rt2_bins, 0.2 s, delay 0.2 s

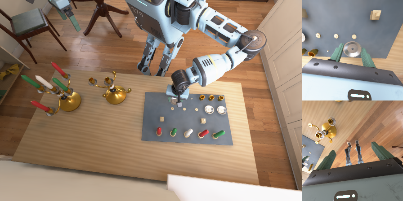R 490 -93 404, 0 0 -100, 0 -100 0, 110. L 333 466 102, 1 2 -100, 49 -87 -1, 53. Base. Camera 659 614 837, -29 -31 -91, -69 72 -3

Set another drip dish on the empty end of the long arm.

0 128 128 128 128 128 128 0 149 97 138 128 128 151 142 128 128 128
